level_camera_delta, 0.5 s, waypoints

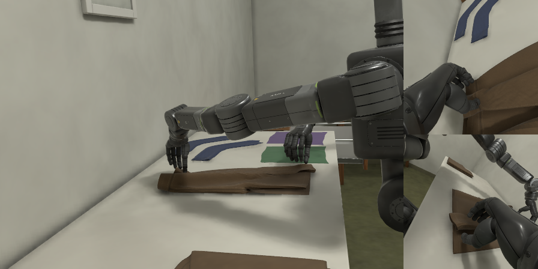R 328 402 1343, -11 92 -37, -56 -37 -74, 40, tips 15 19 124, 21 74 125, 4 74 125, -13 75 121, -28 77 109. L -91 406 1347, 0 100 -1, 17 -1 -99, 40, tips 15 -19 124, 21 -74 125, 4 -74 125, -13 -75 122, -28 -77 109. Base. Camera 1227, -1 21 98, 100 7 0

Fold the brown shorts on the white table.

R501499503500500500501t500500500i500500500m500501500r500500500l500500501 L501500501501500500501t500500500i500500500m499499500r499501500l500500500
